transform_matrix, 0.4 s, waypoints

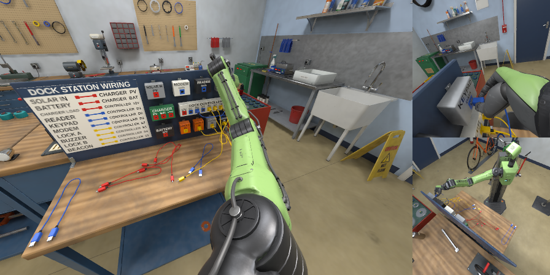R 391 -805 336, 51 -52 -69, -71 -70 1, 2, tips 15 35 123, 16 60 124, 6 45 63, -10 43 56. Base. Head -60 36. Camera 94 -75 552, 41 -70 -58, -86 -50 0
matrix: 0.489 -0.710 0.507 0.391 -0.485 -0.704 -0.519 -0.805 0.725 0.008 -0.688 0.336; gripper: 0.002; thumb: 0.015 0.035 0.123; index: 0.016 0.060 0.124; middle: 0.006 0.045 0.063; ring: -0.010 0.043 0.056
base: 0.000 0.000 0.000
head: -1.044 0.620

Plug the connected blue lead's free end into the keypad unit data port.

matrix: 0.415 -0.741 0.528 0.397 -0.467 -0.672 -0.575 -0.809 0.781 -0.008 -0.625 0.335; gripper: 0.000; thumb: 0.020 0.070 0.106; index: 0.022 0.028 0.107; middle: 0.006 0.044 0.063
